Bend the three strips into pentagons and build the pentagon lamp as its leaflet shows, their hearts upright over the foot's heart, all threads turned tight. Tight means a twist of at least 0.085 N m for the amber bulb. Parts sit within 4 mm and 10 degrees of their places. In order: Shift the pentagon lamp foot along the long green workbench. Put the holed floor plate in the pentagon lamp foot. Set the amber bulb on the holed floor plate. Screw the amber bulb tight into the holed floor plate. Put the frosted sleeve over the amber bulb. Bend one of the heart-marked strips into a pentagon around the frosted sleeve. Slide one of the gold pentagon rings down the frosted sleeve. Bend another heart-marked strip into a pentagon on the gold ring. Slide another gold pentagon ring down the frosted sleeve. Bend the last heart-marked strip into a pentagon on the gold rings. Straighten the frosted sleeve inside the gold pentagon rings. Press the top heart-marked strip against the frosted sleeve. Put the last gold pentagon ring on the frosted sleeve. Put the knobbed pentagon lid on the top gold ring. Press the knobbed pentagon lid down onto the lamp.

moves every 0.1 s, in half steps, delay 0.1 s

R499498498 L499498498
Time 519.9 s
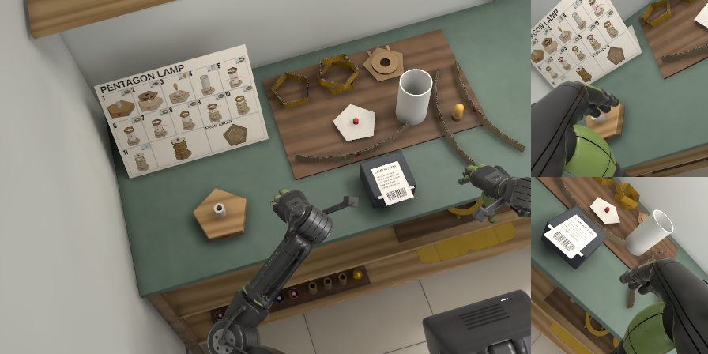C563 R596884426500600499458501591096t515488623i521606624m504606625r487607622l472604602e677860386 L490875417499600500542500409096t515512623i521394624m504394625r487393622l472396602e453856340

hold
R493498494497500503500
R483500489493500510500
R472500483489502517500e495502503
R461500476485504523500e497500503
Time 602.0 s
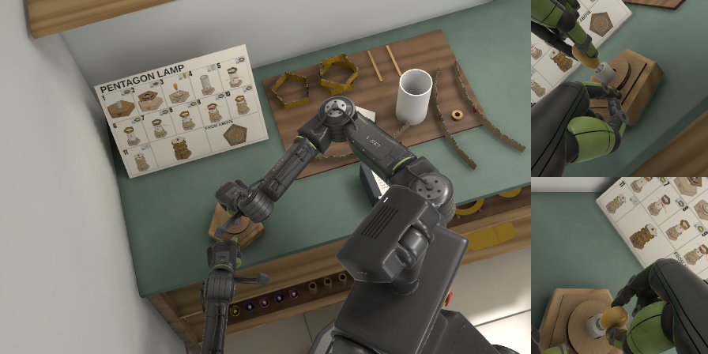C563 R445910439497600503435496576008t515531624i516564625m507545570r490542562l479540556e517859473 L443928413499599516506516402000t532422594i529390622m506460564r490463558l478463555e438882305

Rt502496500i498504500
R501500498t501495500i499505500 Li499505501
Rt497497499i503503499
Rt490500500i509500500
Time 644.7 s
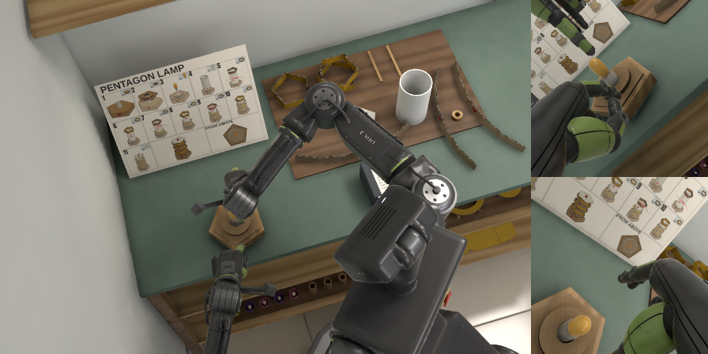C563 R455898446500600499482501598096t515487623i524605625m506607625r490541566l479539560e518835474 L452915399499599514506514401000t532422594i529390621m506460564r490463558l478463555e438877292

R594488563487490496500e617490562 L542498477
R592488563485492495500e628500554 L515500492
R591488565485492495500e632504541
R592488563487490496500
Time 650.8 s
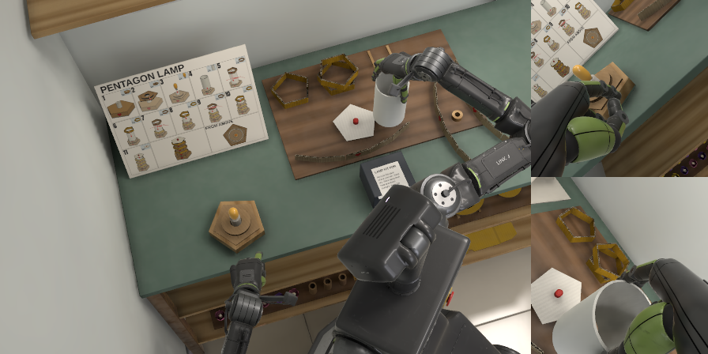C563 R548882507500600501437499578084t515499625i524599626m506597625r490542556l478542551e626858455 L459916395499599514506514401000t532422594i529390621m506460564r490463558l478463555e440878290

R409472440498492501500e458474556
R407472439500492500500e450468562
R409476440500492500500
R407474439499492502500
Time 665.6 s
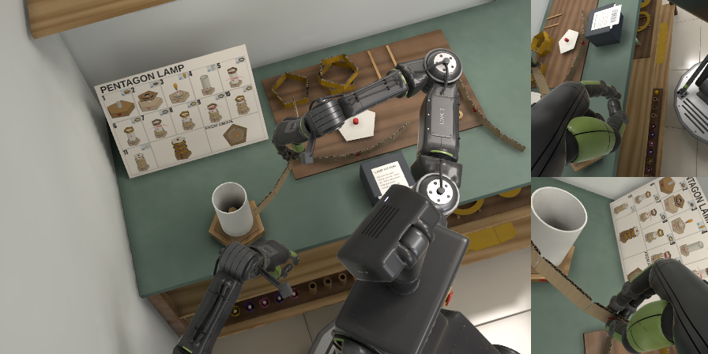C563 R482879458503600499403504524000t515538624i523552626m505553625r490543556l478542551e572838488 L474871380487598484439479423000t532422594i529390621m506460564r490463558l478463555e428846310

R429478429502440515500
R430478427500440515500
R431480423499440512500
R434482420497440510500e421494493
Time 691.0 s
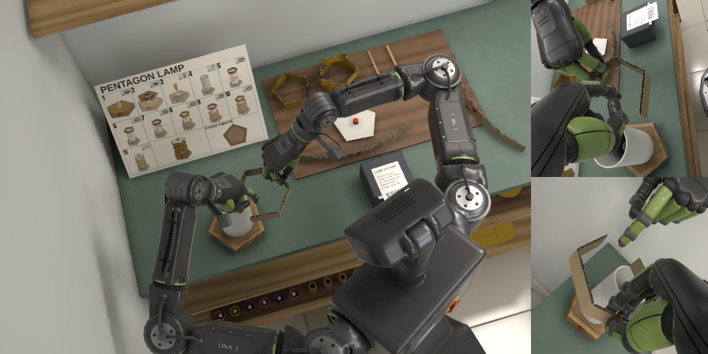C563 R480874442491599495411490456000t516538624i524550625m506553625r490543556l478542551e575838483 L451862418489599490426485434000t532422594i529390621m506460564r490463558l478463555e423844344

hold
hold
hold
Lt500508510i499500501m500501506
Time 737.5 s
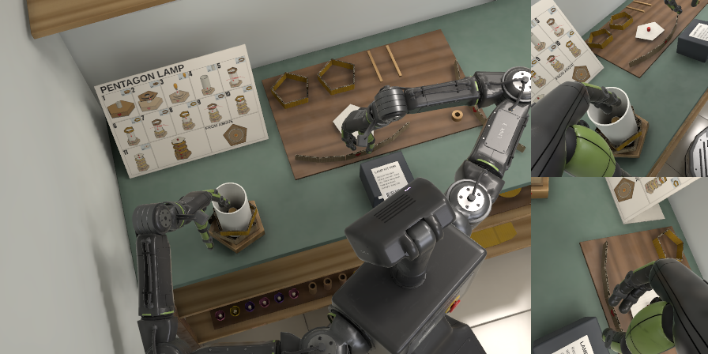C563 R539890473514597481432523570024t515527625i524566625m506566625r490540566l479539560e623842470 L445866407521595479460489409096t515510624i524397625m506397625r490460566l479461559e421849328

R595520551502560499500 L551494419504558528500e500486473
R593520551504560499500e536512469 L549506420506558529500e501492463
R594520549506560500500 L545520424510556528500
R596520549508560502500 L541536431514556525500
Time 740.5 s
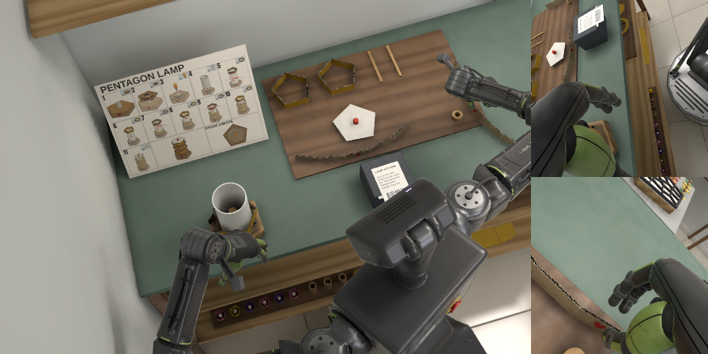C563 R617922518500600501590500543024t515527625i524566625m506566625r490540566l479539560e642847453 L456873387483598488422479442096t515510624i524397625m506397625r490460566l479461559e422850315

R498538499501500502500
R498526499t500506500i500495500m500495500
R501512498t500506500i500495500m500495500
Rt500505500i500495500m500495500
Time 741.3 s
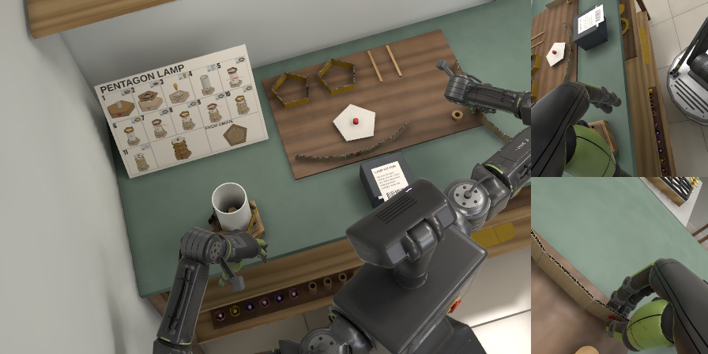C563 R617930518498600501590501543002t515538625i524556626m507555626r490540566l479539560e640847455 L456873387483598488422479442096t515510624i524397625m506397625r490460566l479461559e422850315

Rt500507498i499498499m500498499
Rt501514495i498496498m499496497r500500498l500500498
Rt502521492i498495497m499494496r500500497
Ri498493496m499492495l501500497
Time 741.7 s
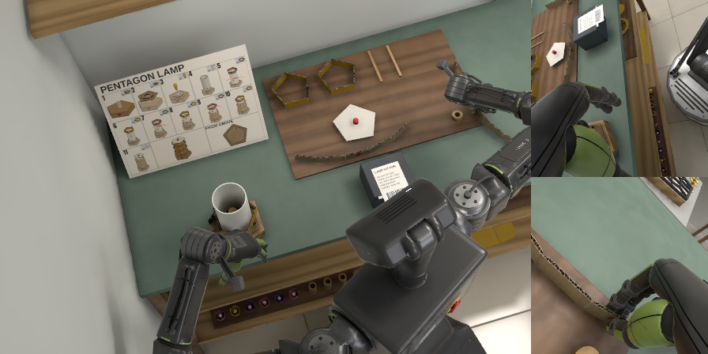C563 R617930518498600501590501543000t515540625i524555626m506555626r490540565l479539559e640847455 L456873387483598488422479442096t515510624i524397625m506397625r490460566l479461559e422850315

Ri498491496m499491495r500500497 Lt501500500i500501501
Rr500500497l501501497 Lt518489502i500493498m500497500r500500501
Lt546464497i501481491m500483497r500502514l500502505
Rm500491496r500500497l500500498 Lt558435480i502467479m499465489r496476546l496494529
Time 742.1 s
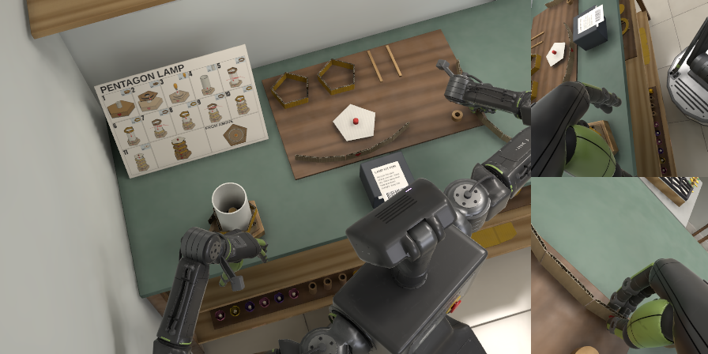C563 R617930518498600501590501543000t515541625i524555625m506554625r490540561l479540556e640847455 L456873387483598488422479442096t525505625i524393624m506395625r490460567l479461559e422850316

Rl500500498 Lt539416460i502469476m498463484r492425548l488460544
Rt502518493r500501497l500500498 Lt500420454i501481484m498469481r492395514l476425526
Lt483448468m499485488l483425499
Rl500501498 Lt481473482i501496496r500471486l493460489
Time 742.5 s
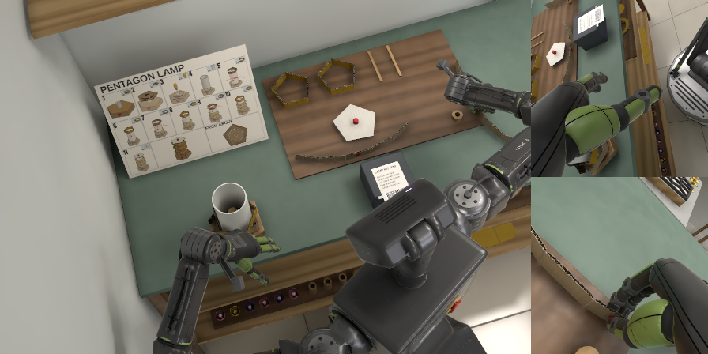C563 R617930518498600501590501543000t515541625i524555625m506555625r491540558l479540553e640847455 L456873387483598488422479442042t571413585i526360601m505352608r482376614l460408604e422850316

Lt491494497i501502501m500508507r501498498l500489492
Rr499501499 Lt493506509i502510509m500554522r502523514l500506504
Lt490515516i502523518m500600498r505574510l508542512
Rr499501499l500501499 Lt481520516i502527519m501597456r507598472l518574490
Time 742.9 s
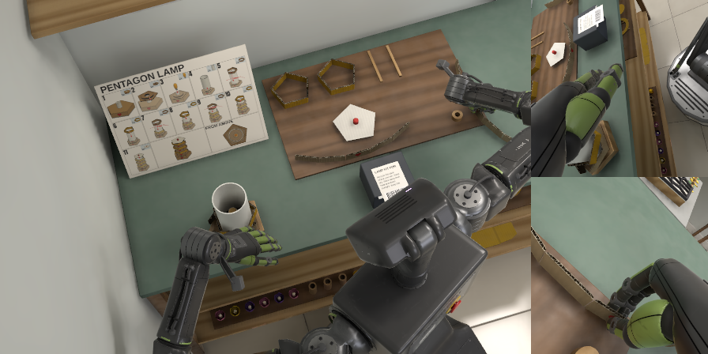C563 R617930518498600501590501543000t515541625i524555625m506555625r490542557l479541552e640847455 L456873387483598488422479442003t554405584i528369608m503404626r485389618l460396599e422850316

Lt479517510m503556439r505574441l518568460
Lt486510504i500512506l516534452
Lt494503501l506506473
Lt499502501m500499496l500499492
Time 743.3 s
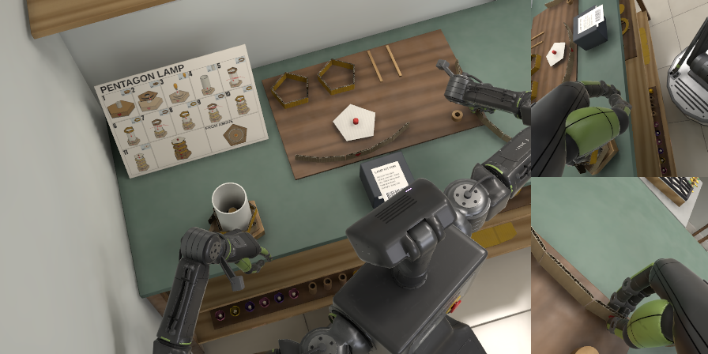C563 R617930518498600501590501543000t515541625i524555625m506555625r490542556l478542551e640847455 L456873387483598488422479442000t534420594i529390621m506460566r490463560l478463558e422850315

R497494497 L504498499r500499498l500500498
R486480492500492500500 L529490509t500502500
R472466483500482500500 L556480521t499501500l500500498
R446460470501464498500 L574476530
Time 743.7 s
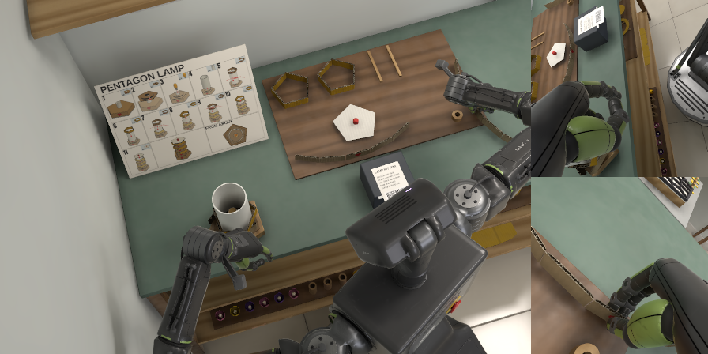C563 R615927517498600501588501547000t515541625i524555625m506555625r490542556l478542551e641847453 L460872389483598488422479442000t534421594i529390622m506459564r490462558l478463557e421849321

R421462456501448498500e516504475 L580478532l500500498
R410464451493440504500e518506476 L583482531501500498500
R412464451486440513500 L581490530
R414464454479442515500 L564508525l501500500
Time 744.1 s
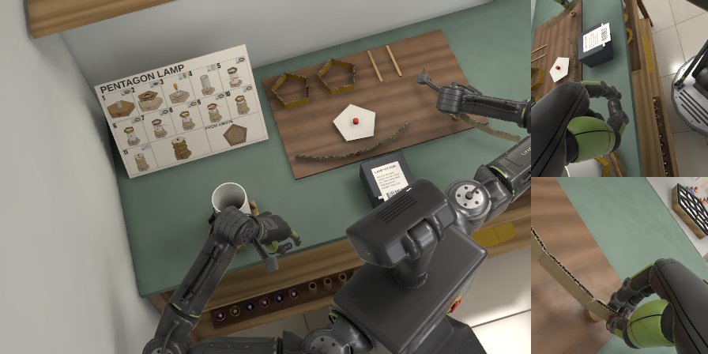C563 R598919508496600497564505577000t515541625i524555625m506555625r490542556l478542551e645847448 L478868396483598488422479442000t533422595i529390622m506459564r490462558l478463555e422845339

R415466456475444514500 L545520517
R411464455476442512500 L521516506
R407464454477440508500 L504504499
R403462453480440504500
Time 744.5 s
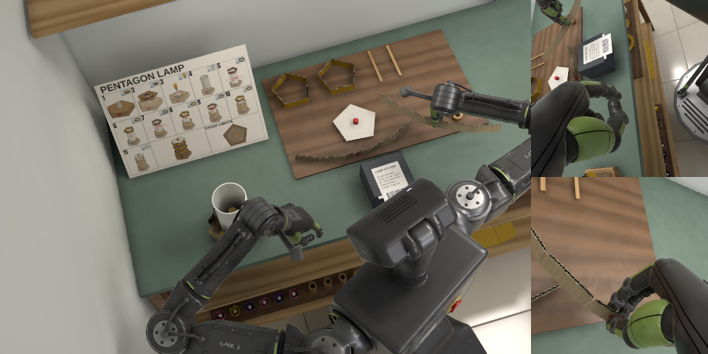C563 R577911496495597475519526595000t515541625i524555625m506555625r490542556l478542551e643846450 L486871400483598488422479442000t533422595i529390622m506459564r490462558l478463555e423846345

R404464451482440503500
R406464451485440500500
R403462448490438499500
R403462446496440499500
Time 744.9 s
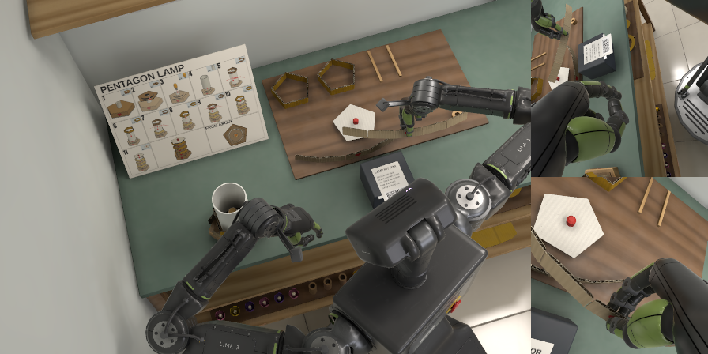C563 R559904486507594465481535592000t515541625i524555625m506555625r490542556l478542551e633845462 L486871400483598488422479442000t533422595i529390622m506459564r490462558l478463555e423846345

R403462446501440502500
R406462445507440506500e436482546 Le499500502
R406462443510438509500e432478540
R408462444513440512500e435480535 Le502496499
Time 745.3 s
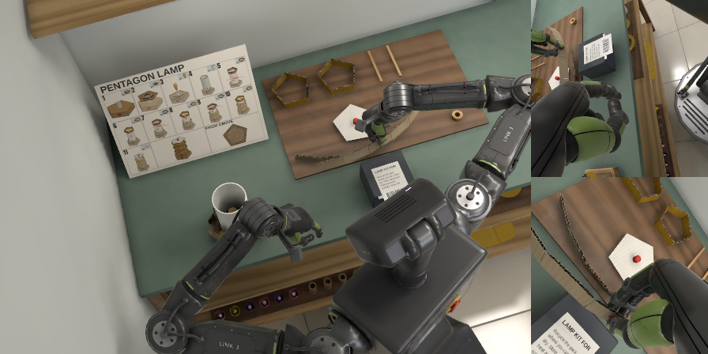C563 R536895474520595477436531570000t515541625i524555625m506555625r490542556l478542551e619842473 L486871400483598488421479442000t533422595i529390622m506459564r490462558l478463555e423846345

R411462442512440516500e437484529
R412460445513442520500e449486525
R414462445514442525500e453488519
R418464447510444528500 L501498498
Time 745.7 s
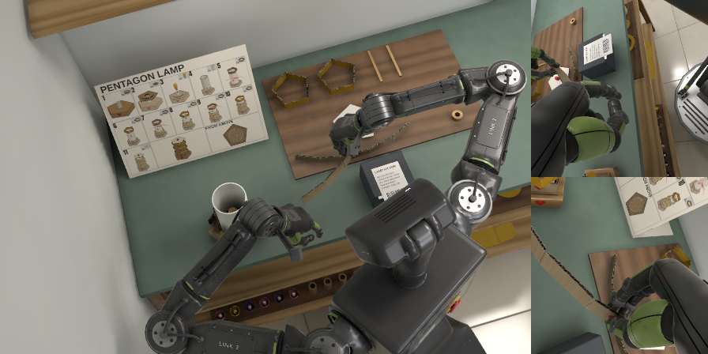C563 R519889464515599492411517542000t515541625i524555625m506555625r490542556l478542551e606838478 L486871400483598488421479442000t533422595i529390622m506459564r490462558l478463555e423845345

R417464448507444531500
R419466451504444528500
R415464450501442523500
R414464452497442516500
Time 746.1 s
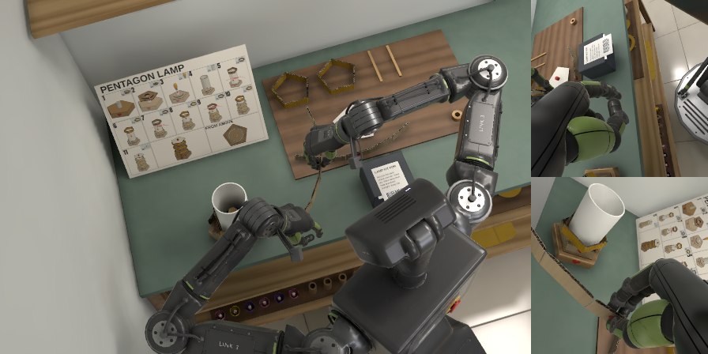C563 R500881453496600500400496500000t515541625i524555625m506555625r490542556l478542551e595838482 L486871400483598488421479442000t533422595i529390622m506459564r490462558l478463555e423845345

R414466454497444510500e411492511
R426470459498452506500e413492506
R443476467499462502500m499490495r500501500e425496501
R470486481499478502500e461498499
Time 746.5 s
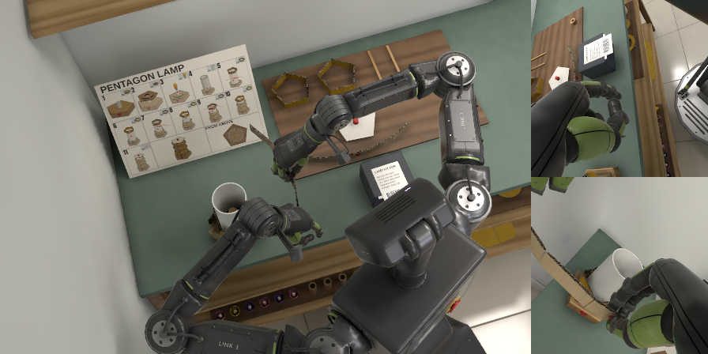C563 R482875444491600496408490462000t515541625i524555625m506555625r490542556l478542551e577836483 L486871400483598488421479442000t533422595i529390622m506459564r490462558l478463555e423845345

Re488498499
R502496499
hold
hold
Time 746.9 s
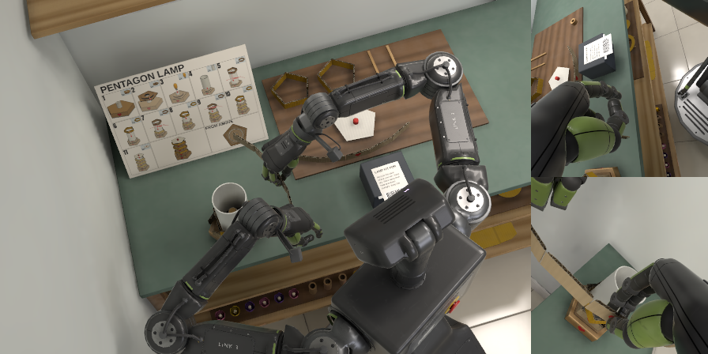C563 R480874442491599495411489456000t515541625i524555625m506554625r490543556l478542551e575836483 L486871400483598488421479442000t533422595i529390622m506459564r490462558l478463555e423845345

hold
hold
R502500501
hold
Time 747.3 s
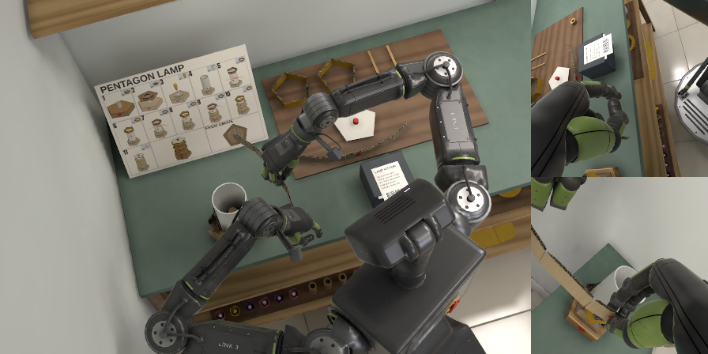C563 R480874442491599495411489456000t515541625i524555625m506554625r490543556l478542551e576836483 L486871400484598488421480442000t533422595i529390622m506459564r490462558l478463555e423845345

R502498499
hold
hold
L468498495500502500500
L436498491500504500500
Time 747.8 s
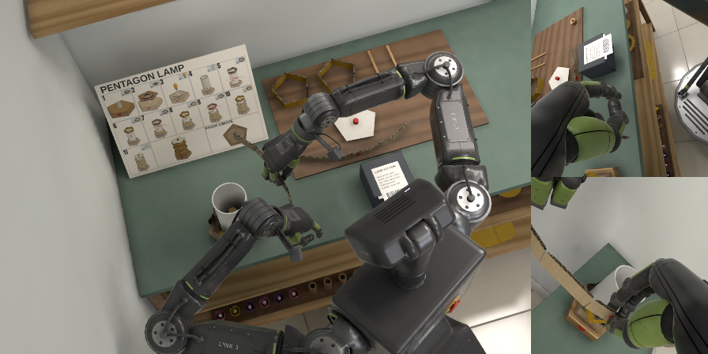C563 R480874443491599495411489456000t515541625i524555625m506554625r490543556l478542551e576836483 L484871399483598488421479442000t533422595i529390622m506459564r490462558l478463555e422846343

L430498490
L438498490
L434496497
L425496507
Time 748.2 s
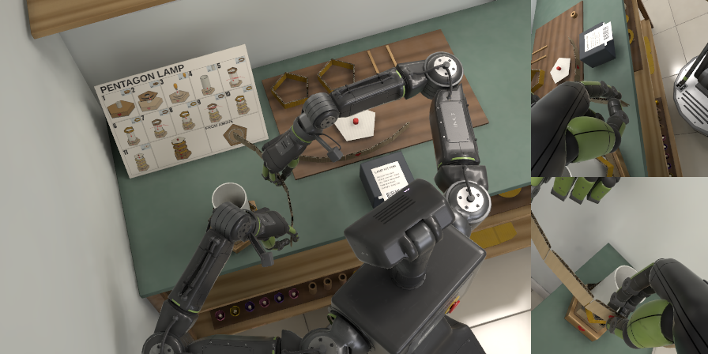C563 R480874442491599495411489456000t515541625i524555625m506554625r490543556l478542551e576836483 L466870398484598488420480443000t533422595i529390622m506459564r490462558l478463555e421848333

L420496516e500498485
L424496525e500496500
L429496537e501496517
Re498506499 L436498548e504498535
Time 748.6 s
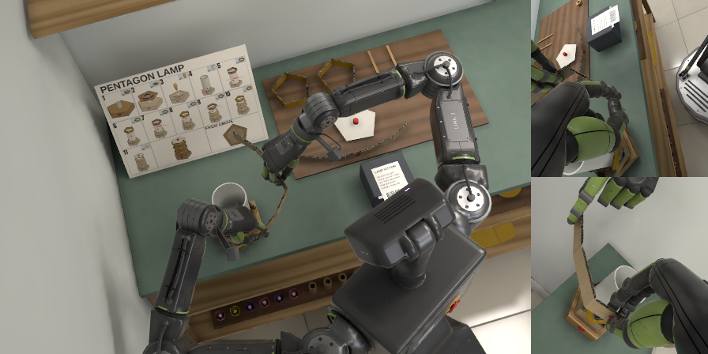C563 R480874442491599495411490456000t515541625i524555625m506554625r490543556l478542551e576835483 L451870404484598488420480443000t533422595i529390622m506459564r490462558l478463555e421848332

L444496556e503492545
L450498562
L461496568501500502500
L471498571
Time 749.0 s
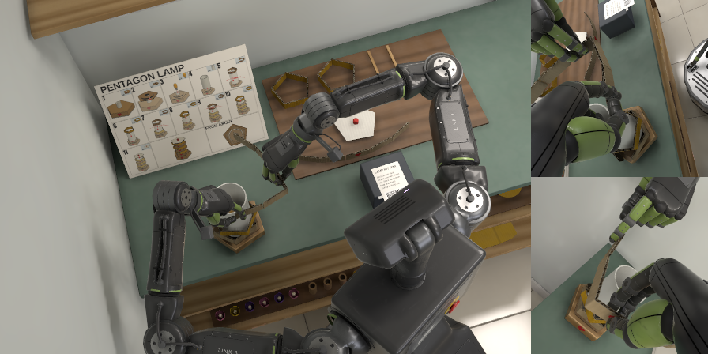C563 R480874442491599495411489456000t515541625i524555625m506554625r490543556l478542551e576836483 L440870417484598487420480443000t533422595i529390622m506459564r490462558l478463555e423847344

L480500573
L489500572502500501500
L507502567505500497500
L522504559506500495500
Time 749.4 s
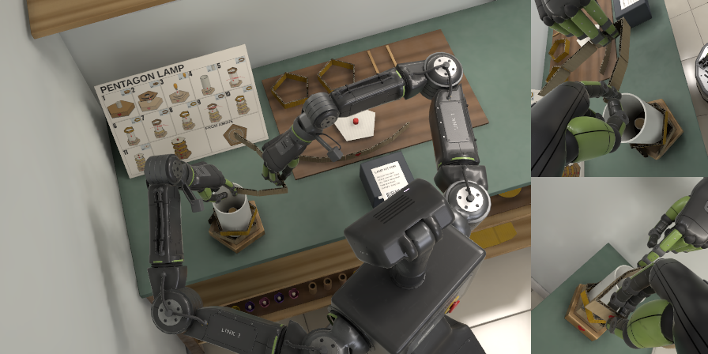C563 R480874443491599495411489456000t515541625i524555625m506554625r490543556l478542551e576836483 L437870433485598488420481443000t533422595i529390622m506459564r490462558l478463555e427845358

L539504545506498493500
L549506533509496492500
L553506520508498494500e504510507
L552502509506502495500
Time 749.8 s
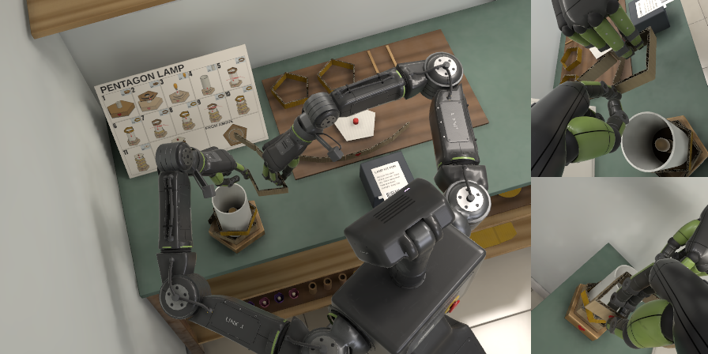C563 R480874442491599495411489456000t515541625i524555625m506554625r490543556l478542551e576836483 L448872442490599493420488441000t533422595i529390622m506459564r490462558l478463555e429847363

L532500503
Ri498492497 L513500500501502498500
hold
hold
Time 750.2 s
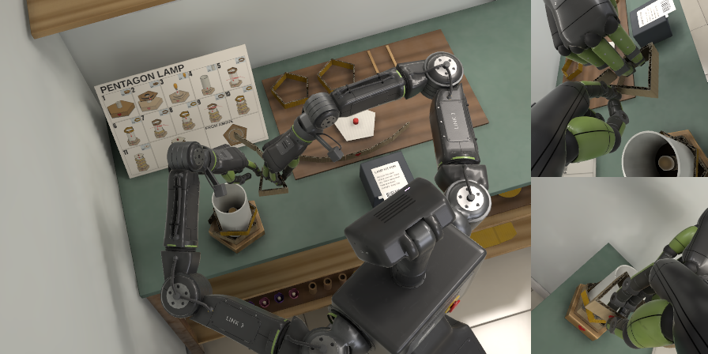C563 R480874443491599495411489456000t515541625i523555625m506554625r490543556l478542551e576836483 L451872442491599494419489442000t533422595i529390622m506459564r490462558l478463555e430848364

hold
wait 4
L503498497
L506498495
L510498495
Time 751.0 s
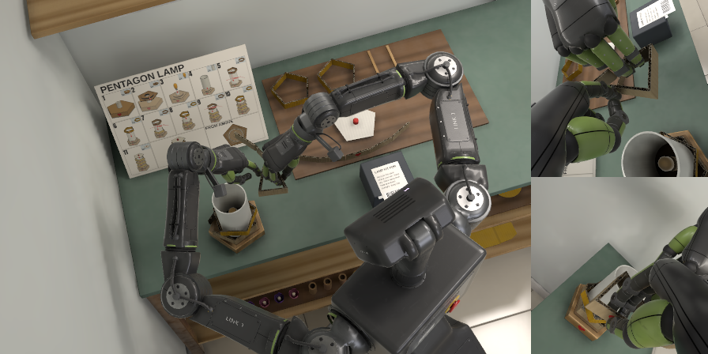C563 R480874443491599495411489456000t515541625i523555625m506554625r490543556l478542551e576836483 L451872442491599494419489442000t533422595i529390622m506459564r490462558l478463555e430848364

L510498495
L510498495
L510498495
L499498498
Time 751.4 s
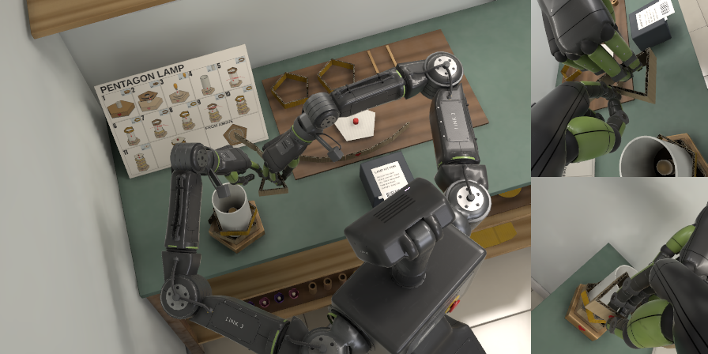C563 R480874442491599495411490456000t515540625i523555625m506554625r490543556l478542551e576836483 L453872441491599494419489442000t533422595i527392622m506459564r490462558l478463555e429848363

Li502498499
hold
hold
hold
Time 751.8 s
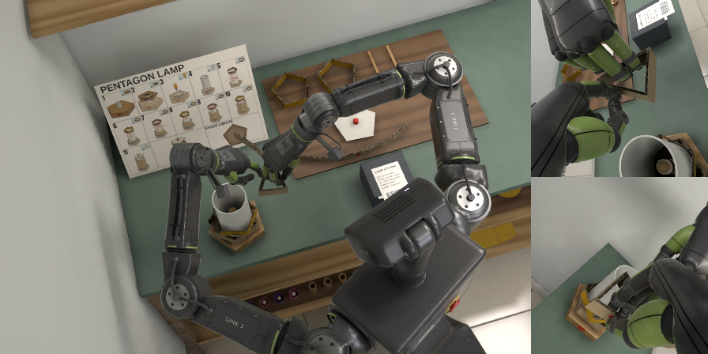C563 R480874442491599495411489456000t515540625i523555625m506554625r490543556l478542551e576836483 L453872442491599494419489442000t533422595i529391621m506459564r490462558l478463555e430848363

hold
hold
L501496498502500501500
hold
L501498498i500499500
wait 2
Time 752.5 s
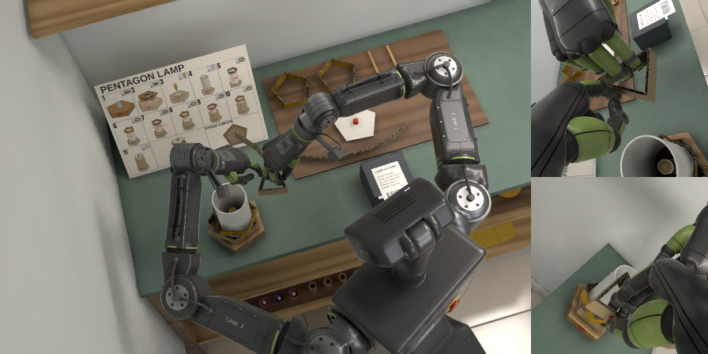C563 R480874442491599495411489456000t515540625i523555625m506554625r490543556l478542551e576836483 L453872442491599494419490442000t533422595i529390621m506459564r490462558l478463555e429848363

hold
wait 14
Rt501517493m499490494
hold
hold
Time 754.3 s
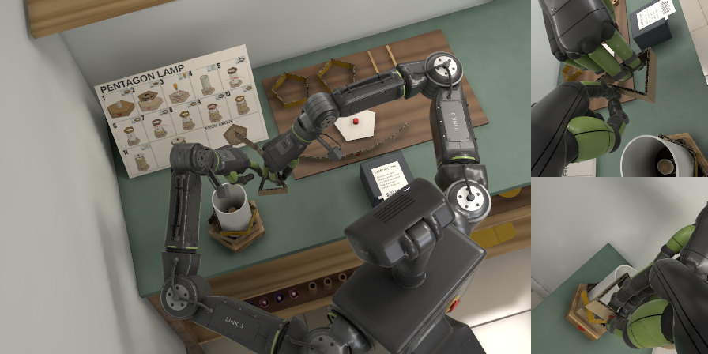C563 R480874442491599495411489456000t515540624i523555625m506554625r490543556l478542551e576836483 L453872442491599494419490442000t533422595i529390621m506459564r490462558l478463555e429848363

hold
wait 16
Ri499492498m500491496
hold
hold
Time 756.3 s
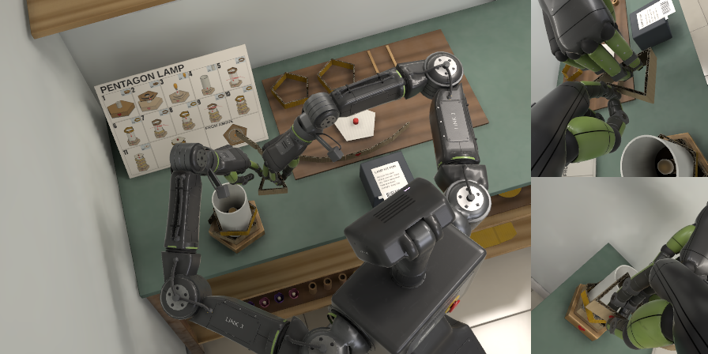C563 R480874443491599495411489456000t515540624i524554626m507554625r490543556l478542551e576836483 L453872442491599494419490442000t533422595i529390621m506459564r490462558l478463555e429848363

hold
hold
hold
hold
L486482490498500501500
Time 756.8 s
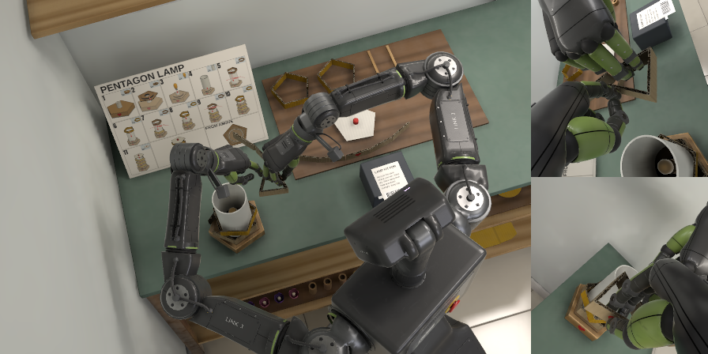C563 R480874443491599495411489456000t515540624i524554626m507554625r490543556l478542551e576836483 L453872442491599494419490442000t533422595i529390621m506459564r490462558l478463555e429848363

L470468483497498503500
L464462481499498504500
L464464479497500503500
L466462480497500503500
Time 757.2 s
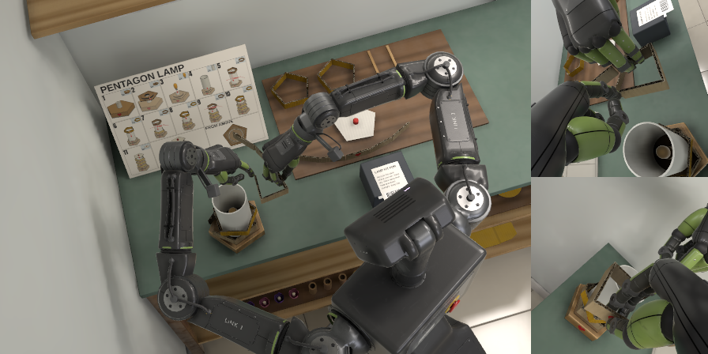C563 R480874442491599495411489456000t515540624i524554626m507554625r490543556l478542551e576836483 L445865438489599492420487442000t533422595i529390621m506459564r490462558l478463555e429844362

L468466482497500503500
L481478488
hold
hold
